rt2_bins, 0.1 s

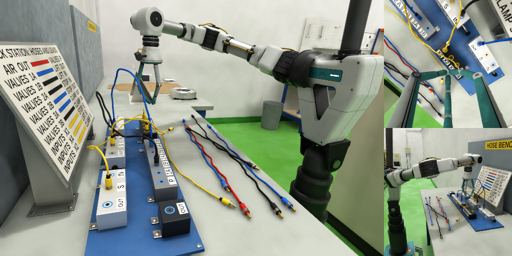R 588 -306 154, -1 0 -100, 37 -93 -1, 4, tips 0 -8 200, 8 4 200, -7 4 200. Base. Camera 682 523 354, -29 -89 -35, -96 29 6

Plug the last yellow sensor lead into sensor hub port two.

0 134 128 119 128 128 128 250 128 128 128 128 128 128 128 128 128 128 128 128
